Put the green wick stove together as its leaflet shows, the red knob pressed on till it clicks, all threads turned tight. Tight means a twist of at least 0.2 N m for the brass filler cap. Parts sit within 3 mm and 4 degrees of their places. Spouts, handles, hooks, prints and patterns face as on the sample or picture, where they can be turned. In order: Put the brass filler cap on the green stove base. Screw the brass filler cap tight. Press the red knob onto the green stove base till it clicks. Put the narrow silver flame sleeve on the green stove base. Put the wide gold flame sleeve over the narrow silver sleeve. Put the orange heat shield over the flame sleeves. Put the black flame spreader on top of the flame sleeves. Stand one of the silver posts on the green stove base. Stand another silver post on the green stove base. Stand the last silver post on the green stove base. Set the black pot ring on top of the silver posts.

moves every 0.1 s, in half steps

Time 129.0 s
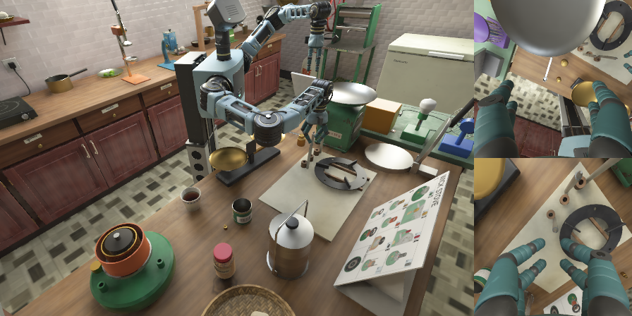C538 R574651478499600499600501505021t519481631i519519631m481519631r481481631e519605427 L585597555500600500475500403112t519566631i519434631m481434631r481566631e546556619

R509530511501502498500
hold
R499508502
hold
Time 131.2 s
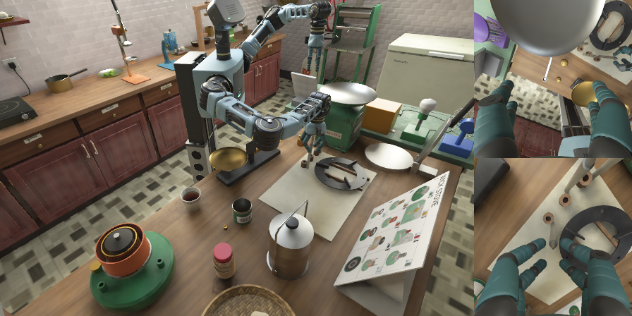C538 R575664479500600500600500504017t519484631i519517631m481517631r481483631e519610428 L585597555500600500475500403112t519566631i519434631m481434631r481566631e546556620

Rt500505500i500496500m500495500r500505500
R497506501t500505500i500496500m500495500r500505500
R498502499t500505500i500496500m500495500r500505500
R498500499500498500500t500505500i500496500m500495500r500505500
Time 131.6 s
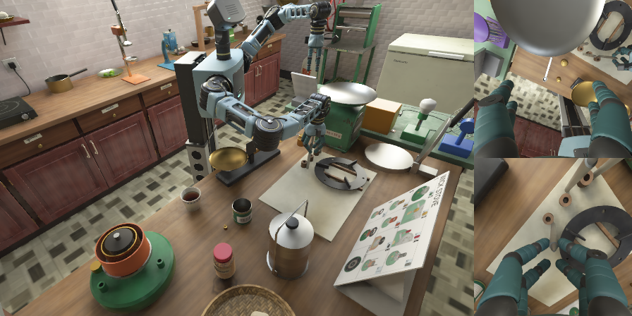C538 R575665479500600500600500504009t519489632i519514631m481511631r481489631e519611428 L585597555500600500475500403112t519566631i519434631m481434631r481566631e546556620

Rt500500499i500501500m500495500r500505500
Rt500499499m500495500r500505500
Rt500501499i500498499m500497500r500503500
Rt500508498i500489496m500492496r500508496
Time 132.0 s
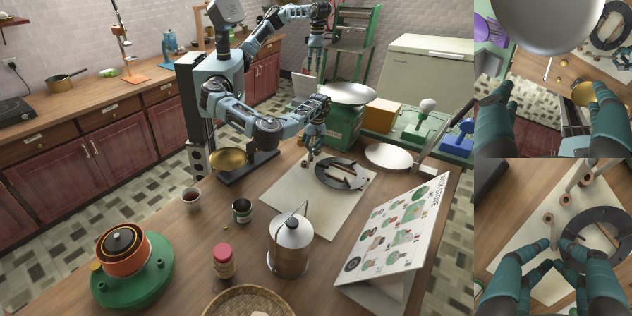C538 R575665479500600500600500505010t519489631i519515631m481507631r481493632e519611428 L585597555500600500475500403112t519566631i519434631m481434631r481566631e546556620

Rt500514495i500480492m500484491r500516491
Rt500517492i500475487m500479486r500522486
Rm500480487r500521487
Rt500510496i500483493m500488494r500513493
